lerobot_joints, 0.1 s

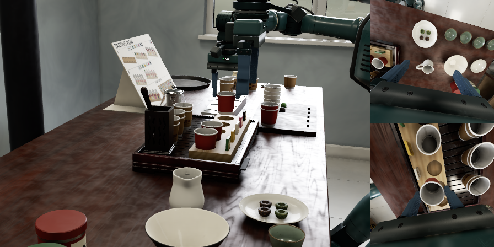R joints 95 24 -92 85 -85 91 -29, 502 -86 173, -1 -1 -100, 100 0 -1, 58. L joints -18 114 32 106 115 -95 27, 381 387 301, 0 0 -100, 0 100 0, 110. Torso joints 336. Base. Camera 264 1299 476, 24 -93 -27, -97 -26 2
{"right_j1.pos": 94.9, "right_j2.pos": 24.1, "right_j3.pos": -91.6, "right_j4.pos": 85.0, "right_j5.pos": -85.3, "right_j6.pos": 91.3, "right_j7.pos": -29.1, "right_grip.pos": 53, "left_j1.pos": -17.6, "left_j2.pos": 114.1, "left_j3.pos": 31.6, "left_j4.pos": 106.0, "left_j5.pos": 115.4, "left_j6.pos": -94.8, "left_j7.pos": 27.4, "left_grip.pos": 100, "t1.pos": 335.9, "forward.pos": 0.0, "left.pos": 0.0, "turn_left.pos": 0.0}

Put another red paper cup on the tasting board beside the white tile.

{"right_j1.pos": 93.4, "right_j2.pos": 17.1, "right_j3.pos": -93.7, "right_j4.pos": 77.4, "right_j5.pos": -86.3, "right_j6.pos": 88.3, "right_j7.pos": -29.8, "right_grip.pos": 52, "left_j1.pos": -17.6, "left_j2.pos": 114.1, "left_j3.pos": 31.6, "left_j4.pos": 106.0, "left_j5.pos": 115.5, "left_j6.pos": -94.8, "left_j7.pos": 27.4, "left_grip.pos": 100, "t1.pos": 336.0, "forward.pos": -0.1, "left.pos": -0.1, "turn_left.pos": 0.0}
